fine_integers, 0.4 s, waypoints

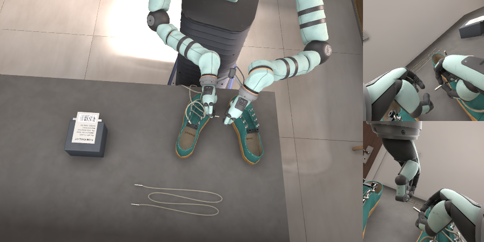R 580 99 79, 55 40 -74, 83 -14 54, 0, tips 15 32 91, 16 43 92, 6 38 54. L 577 139 95, 7 -25 -97, -99 5 -9, 7, tips 15 -26 91, 15 -53 92, 6 -37 58. Base. Camera 1020 49 1014, -39 -5 -92, -28 96 6
58012,9906,7930,20191,19802,10921,0,1454,3164,9052,1598,4264,9160,560,3770,5361,57742,13925,9500,20529,-21916,3547,678,1451,-2559,9053,1478,-5254,9172,560,-3739,5831,0,0,0

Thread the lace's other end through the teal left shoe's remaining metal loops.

58012,9906,12930,20190,19800,10920,16,1540,3565,8850,1657,3859,8940,559,3785,5367,58122,15492,9500,20182,-21645,4069,760,1454,-2527,9058,1467,-5332,9173,560,-3638,6163,4,58,-5
